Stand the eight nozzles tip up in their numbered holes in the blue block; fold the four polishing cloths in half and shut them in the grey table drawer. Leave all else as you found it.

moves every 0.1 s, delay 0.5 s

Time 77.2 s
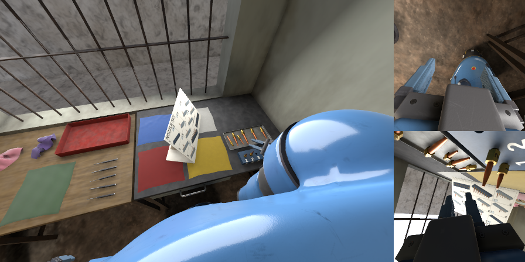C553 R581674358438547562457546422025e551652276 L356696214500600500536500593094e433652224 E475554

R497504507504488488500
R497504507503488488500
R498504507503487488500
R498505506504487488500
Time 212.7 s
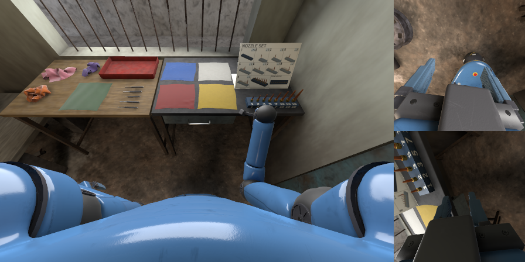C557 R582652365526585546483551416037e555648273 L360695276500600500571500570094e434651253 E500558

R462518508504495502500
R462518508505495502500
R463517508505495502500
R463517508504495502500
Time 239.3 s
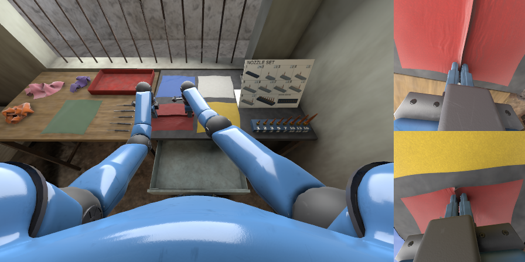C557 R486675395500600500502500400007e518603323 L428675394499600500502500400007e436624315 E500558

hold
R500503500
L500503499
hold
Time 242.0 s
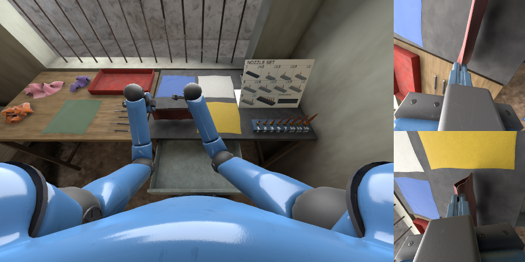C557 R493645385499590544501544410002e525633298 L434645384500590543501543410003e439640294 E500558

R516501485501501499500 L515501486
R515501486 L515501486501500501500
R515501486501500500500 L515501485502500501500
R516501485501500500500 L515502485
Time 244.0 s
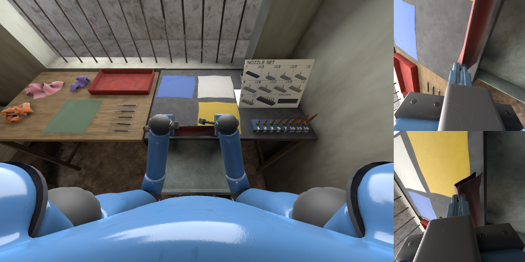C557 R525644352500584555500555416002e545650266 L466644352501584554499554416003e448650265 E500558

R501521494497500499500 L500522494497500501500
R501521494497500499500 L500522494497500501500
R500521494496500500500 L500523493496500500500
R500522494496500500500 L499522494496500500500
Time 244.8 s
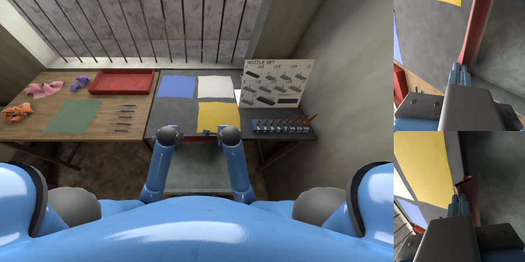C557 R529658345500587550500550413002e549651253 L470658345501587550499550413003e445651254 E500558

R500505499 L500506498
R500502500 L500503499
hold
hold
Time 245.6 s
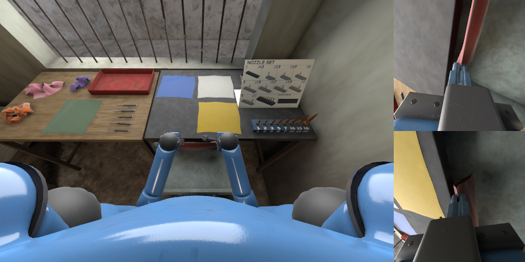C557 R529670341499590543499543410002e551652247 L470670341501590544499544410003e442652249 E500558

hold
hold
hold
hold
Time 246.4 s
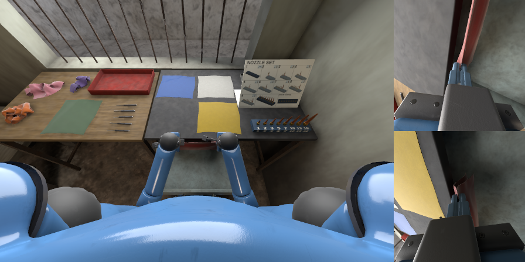C557 R529670341499590543499543410002e551652247 L470670341501590544499544410003e442652249 E500558

hold
hold
hold
hold
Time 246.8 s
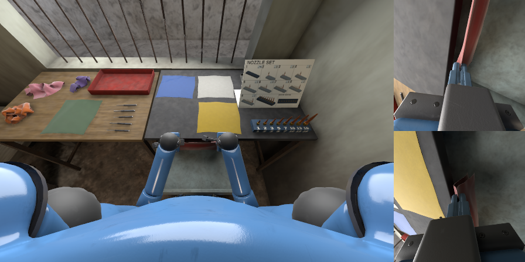C557 R529670341499590543499543410002e551652247 L470670341501590544499544410003e442652249 E500558

hold
hold
R501500500
R501503499 L499503500
R501507499 L499507499499499500500
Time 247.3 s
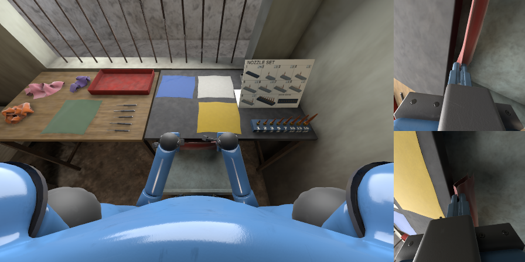C557 R529670341499590543499543410002e551652247 L470670341501590544499544410003e442652249 E500558

R500511498499501499500 L499511499
R501513497498501499500 L500514499498500500500
R501513497 L499515497
R501513496499500499500 L499513495499500501500
R500512493 L499512492
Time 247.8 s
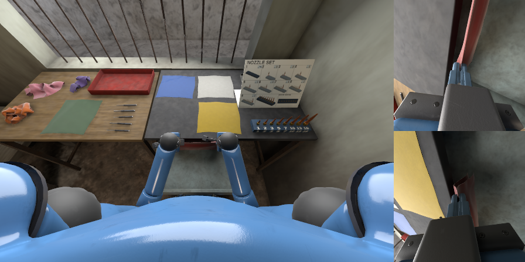C557 R529670341499590543499543410002e551652247 L470670341501590544499544410003e442652249 E500558

R501511490 L500510491
R501510489 L500509490
R500509489 L499509488
R500509488 L499509488
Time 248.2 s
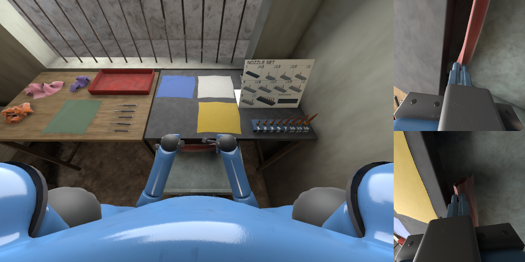C557 R529676340500591542499542409002e552651245 L470676341501591541499541409003e442651247 E500558

R501508488 L499509488
R501508487 L499509488
R501509487 L499509488
R501509488 L499509488
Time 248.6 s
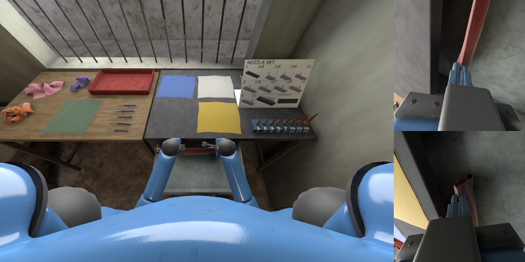C557 R529681337501591541499541409002e554651240 L470681337500591541499541409003e440651243 E500558

R500509488 L500509488
R500509489 L499509488
R501510489 L499510488
R501510489 L500510488
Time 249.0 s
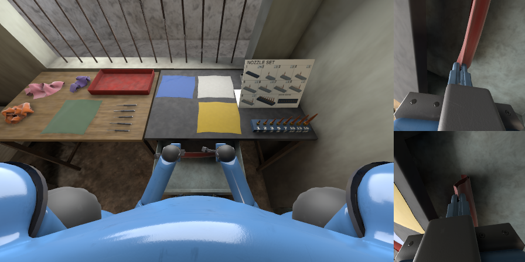C557 R529684332501591541499541409002e556650235 L470684333500591541499541409003e437651238 E500558

R501510489 L500510489
R501510489 L499511489
R501511489 L499511490
R500511490 L499511490
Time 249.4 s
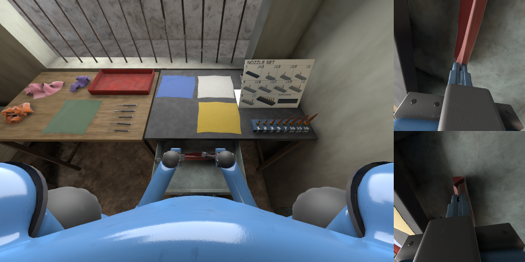C557 R529688327501591541499541409002e559649230 L470688328500591541499541409003e434649233 E500558

R500511490 L499511490
R501511490 L499511490
R501511490501500500500 L499511490501499500500
R501511490 L499511490
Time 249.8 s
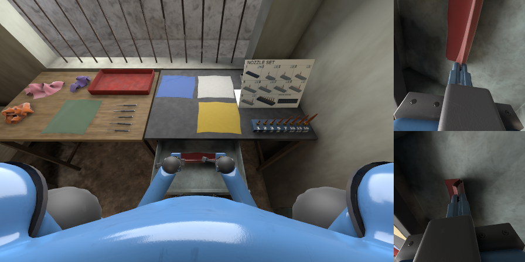C557 R529693322501591541499541409002e562648225 L470693322500591541499541409003e431648229 E500558

R501510490 L499511490
R500508492 L499508492
R500506495500500500524 L499505495500500500524
R501503498 L500503497
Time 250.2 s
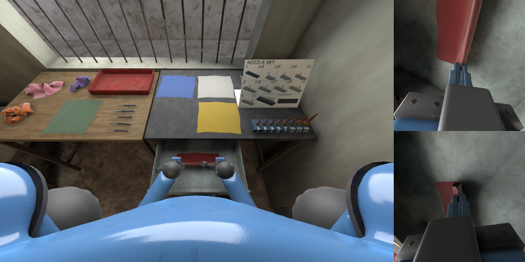C557 R529698317501591541499541409002e564646222 L470698318500591541499541409003e428647226 E500558

hold
hold
hold
hold
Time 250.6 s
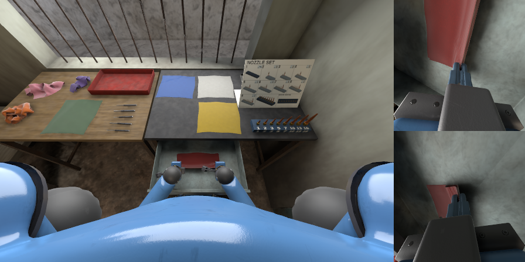C557 R529702314501591542499542409002e567645219 L470702314500591542500542409003e425646223 E500558

L500500500
hold
hold
R500492496 L500492497
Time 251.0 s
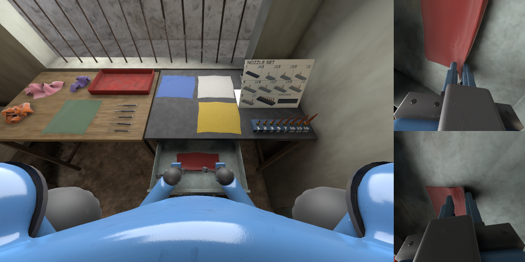C557 R529703313500591542499542409026e568645219 L470703313500591542500542409020e424645223 E500558

R500483493500500500523 L500483494500500500523
R500475495 L500474495
R500470500 L500469500501501500500
R500467506501501500500 L500466506
R500467511 L500466511
R500468513 L501467514501500501500
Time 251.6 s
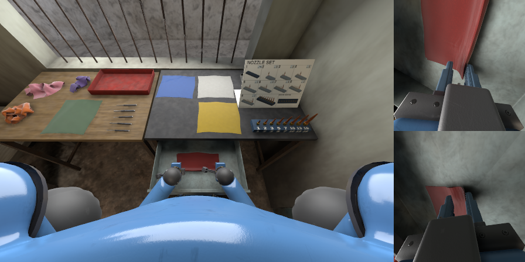C557 R529702312501591542499542409026e568644218 L469702313500591542500542409027e424645223 E500558

R501469514 L502469515
R505473517 L504473518499500500500
R508478522499500500500 L508478522
R510484526497500500500 L511484527498500500500
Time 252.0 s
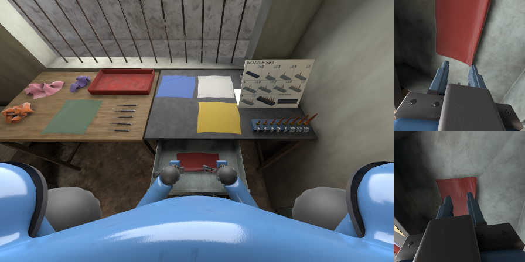C557 R529689312501590543499543410037e569644218 L469689313501590543499543410048e424645223 E500558

R512487529497500500500 L514488530496500500500
R514489530497500500500 L515488531496500500500
R515489530496500500500 L515488531497500500500
R514489529496500499500 L514489530497500500500
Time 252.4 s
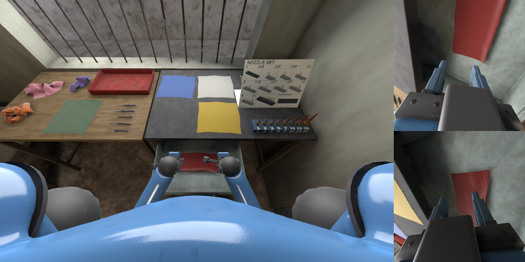C557 R530675319501590543499543410049e562647225 L471675319500590543499543410050e430648230 E500558

R514489529497500499500 L514489529496500500500
R514489530497500500500 L515489530496500500500
R514490530496500500500 L515490531496500500500
R514493530496501500500 L514494531496500500500
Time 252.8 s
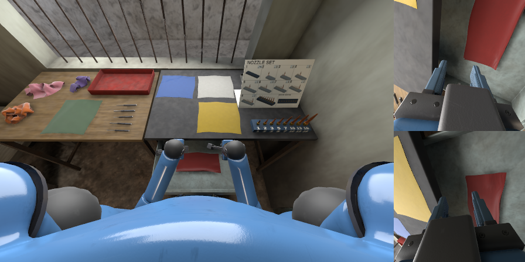C557 R534670329500592540499540408049e553651238 L476670330501592539499539408050e441651247 E500558

R514496530495501500500 L514497530495500500500
R514500530494500500500 L515500530494501500500
R514502530494501500500 L515503531494501500500
R515504530494501500500 L514504531494501500500
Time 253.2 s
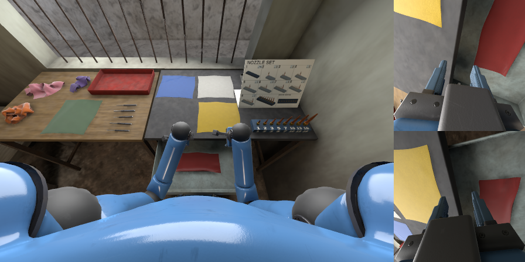C557 R542664344500594534499534406049e550651257 L483664345500594533499533406050e451650265 E500558

R514504530494501500500 L514504531494501500500
R514504530494501500500 L515504531494501500500
R514504530494501500500 L515504531494501500500
R515504530493501500500 L514504531494500500500
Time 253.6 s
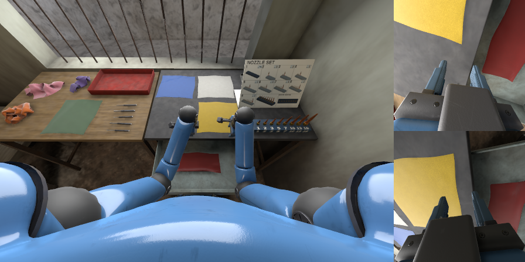C557 R547663356500596527498527404049e550648274 L489662357500596527498527404050e458644281 E500558

R515504530493501500500 L514504531494500500500
R514504530494501500500 L515504531494501500500
R513503528494500500500 L514503530494501500500
R511502521496500500500 L510502522496501499500
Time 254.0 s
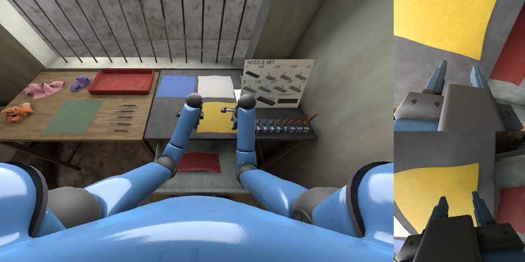C557 R555665371500599516497516401049e552642289 L496665373500599515496515401050e465636296 E500558

R507501514498501500500 L506501514498500499500
R503500506 L503501507499500500500
hold
hold
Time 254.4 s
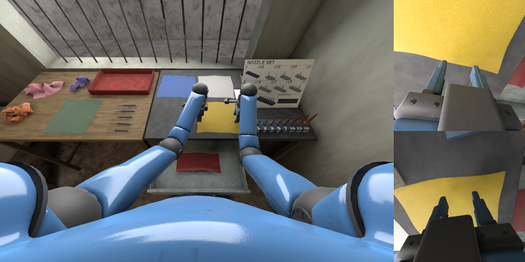C557 R561667384500600505495505400049e555632305 L503667387499600505496505400050e471621312 E500558

hold
R500504501499499500500 L501503499
R500508501 L501507499
R500510500 L500510499
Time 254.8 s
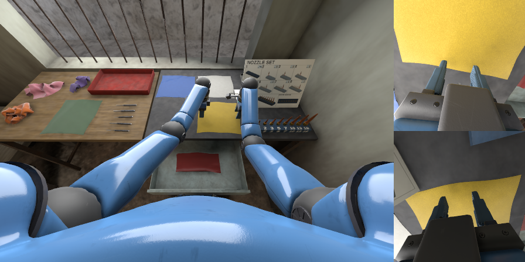C557 R565668391500600500495500400049e557625313 L506668394500600500495500400050e474608320 E500558

R500510499 L499510500
R500508500 L499509500
R500507500 L500506500
R500505500 L500504499
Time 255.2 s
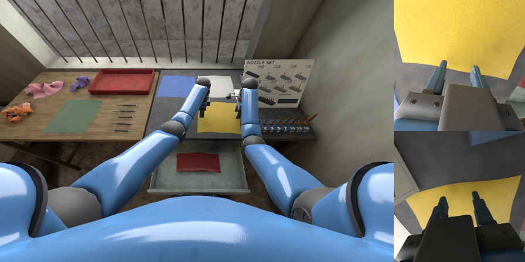C557 R565669391500600500495500400049e557625313 L506668394500600500495500400050e474609321 E500558

R500503500 L500503500
L500502500
hold
hold
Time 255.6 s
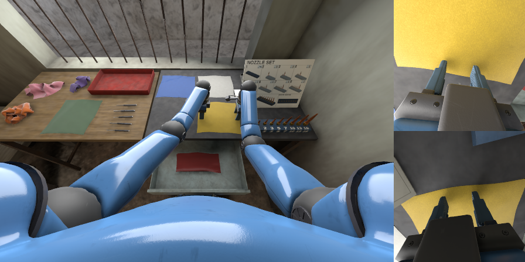C557 R565673391500600500495500400049e557625313 L506673394500600500495500400050e474608321 E500558

R500500499
R500501499 L500502500
R500501500 L500503500
R500501500 L500503500
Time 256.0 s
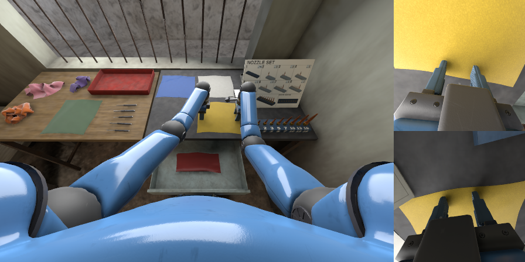C557 R565675391500600500495500400049e557625313 L506674394500600500495500400050e474608321 E500558

R500502500 L500504500
hold
R500502500500500500494 L500503500500500500494
R500503500
hold
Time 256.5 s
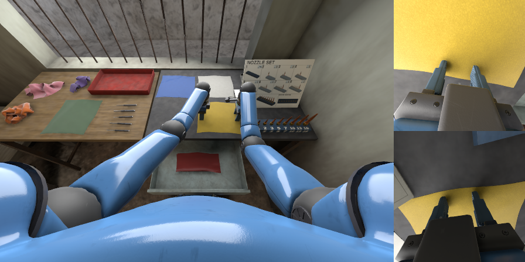C557 R565675391500600500495500400049e557625312 L506675394500600500495500400050e474608321 E500558

L500504500
hold
hold
R500503501500500500493 L500504500500499499493
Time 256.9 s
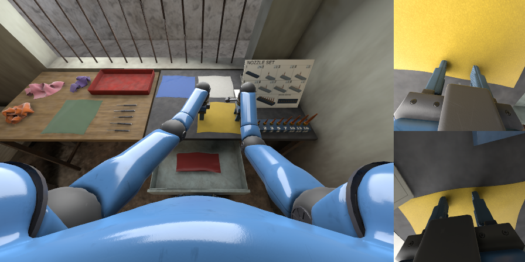C557 R565675392500600500495500400049e557626313 L506675394500600500495500400050e474607322 E500558

hold
L500503500500500500500
hold
R500503501500500500493 L500504501500500500494
